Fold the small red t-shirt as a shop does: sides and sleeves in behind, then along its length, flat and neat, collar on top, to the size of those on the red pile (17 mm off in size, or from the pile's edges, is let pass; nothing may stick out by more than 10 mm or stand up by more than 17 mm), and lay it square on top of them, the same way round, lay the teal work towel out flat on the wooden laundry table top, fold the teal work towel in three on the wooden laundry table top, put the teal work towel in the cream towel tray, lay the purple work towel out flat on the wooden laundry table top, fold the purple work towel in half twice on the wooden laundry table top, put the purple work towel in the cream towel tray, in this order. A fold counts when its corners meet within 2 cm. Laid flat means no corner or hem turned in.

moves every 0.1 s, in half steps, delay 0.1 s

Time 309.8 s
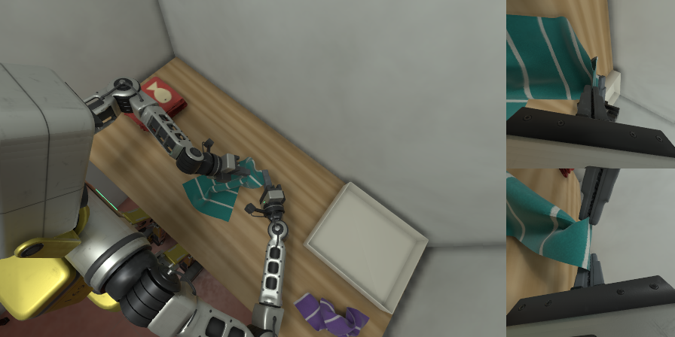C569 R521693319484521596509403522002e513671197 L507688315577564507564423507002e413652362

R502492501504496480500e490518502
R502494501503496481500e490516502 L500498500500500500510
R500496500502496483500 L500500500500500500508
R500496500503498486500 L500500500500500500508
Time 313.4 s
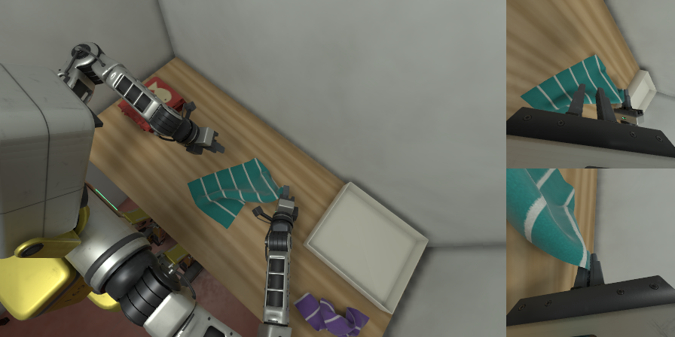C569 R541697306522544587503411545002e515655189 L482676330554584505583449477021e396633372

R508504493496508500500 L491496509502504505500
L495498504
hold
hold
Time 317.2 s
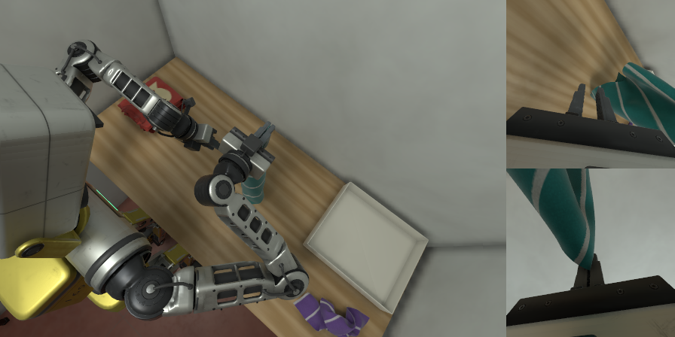C569 R516622324555523580420488558002e529652240 L480675331550586504584453474021e395632372

R498460512499506493500
R499462511499504493500e501456516
R500466509499504493500e504450502
R501466507501504494500e502452501
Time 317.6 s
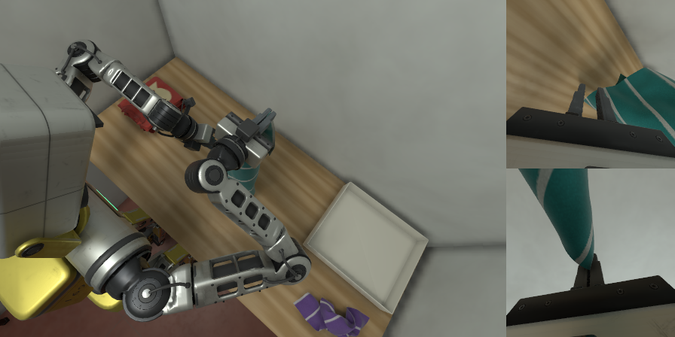C569 R516614326559520578422493562002e529644247 L480675332550586504584453474021e395632372

R501472507500504496500e498460504
R499476506500502496500e498470504
R500486504e497480501 L500500500
Re500492500 Le498490499
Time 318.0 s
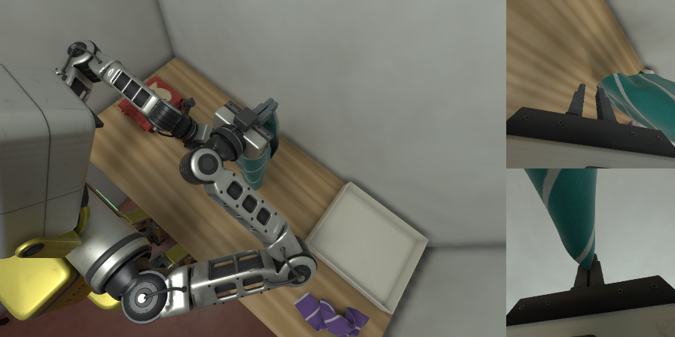C569 R516606328563518576423496564002e529635247 L480675331550586504584453474021e395632372

hold
hold
hold
hold
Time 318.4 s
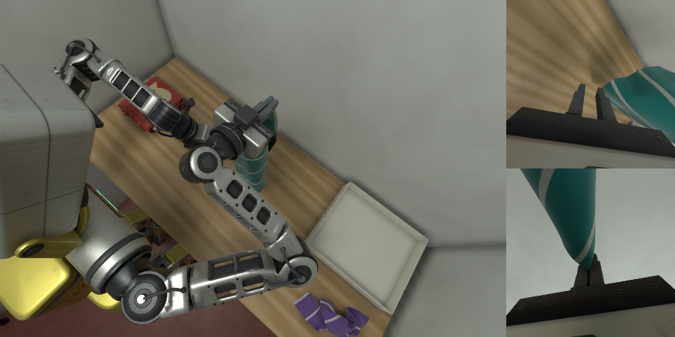C569 R516606328563517576423496564002e529634247 L480675331550586504584453474021e395631372

hold
hold
hold
hold
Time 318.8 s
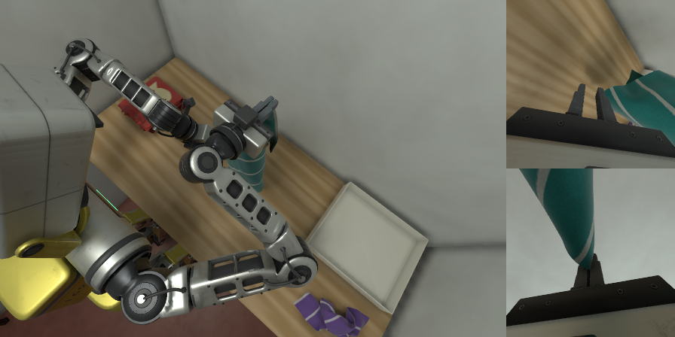C569 R516606328563517576423496564002e529634247 L480675331550586504584452474021e395631372

hold
hold
hold
hold
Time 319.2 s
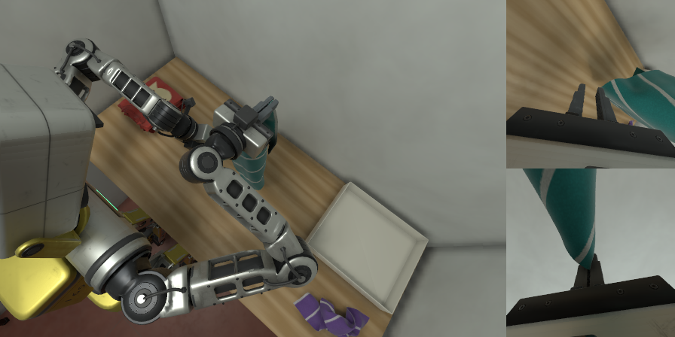C569 R516606328563517576423496564002e529634247 L480675331550586504584452474021e395631372

hold
hold
hold
hold
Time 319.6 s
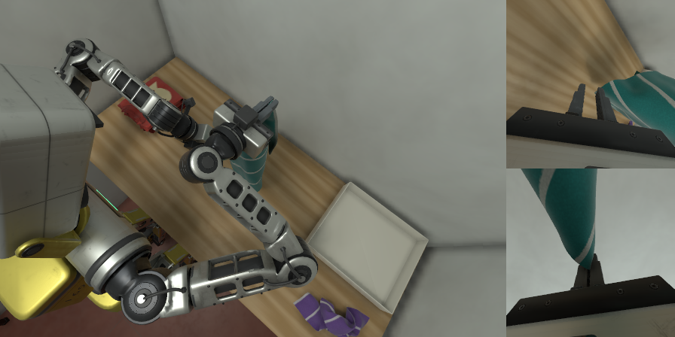C569 R516606328563517576423496564002e529634247 L480675331550586504584452474021e395631372

hold
hold
hold
hold
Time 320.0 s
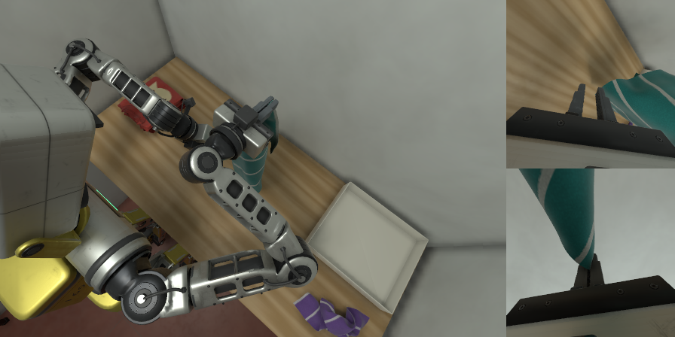C569 R516606328563517576423496564002e529634247 L480675331550586504584452474021e395631372

hold
hold
hold
hold
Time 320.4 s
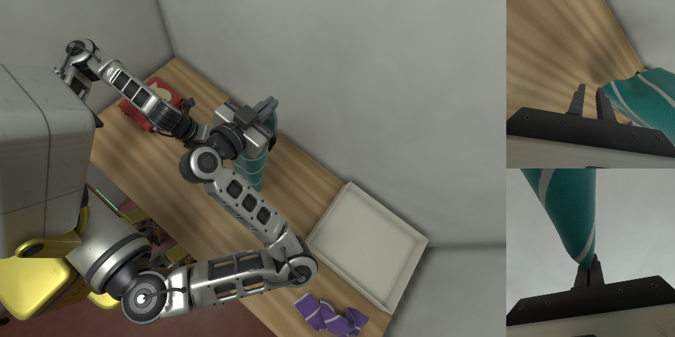C569 R516606328563517576423496564002e529634247 L480675331550586504584452474021e395631372

hold
hold
hold
hold
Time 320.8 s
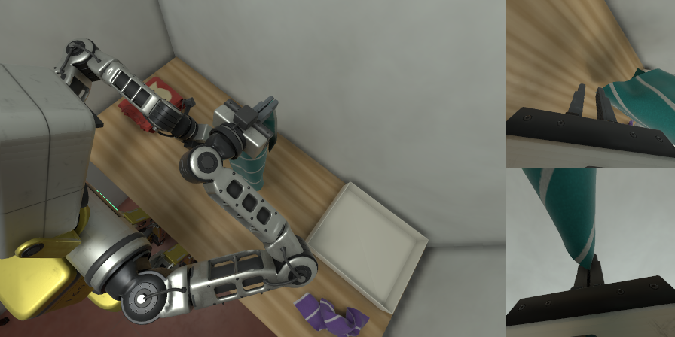C569 R516606328563517576423496564002e529634247 L480675331550586504584452474021e395631372

hold
hold
hold
hold
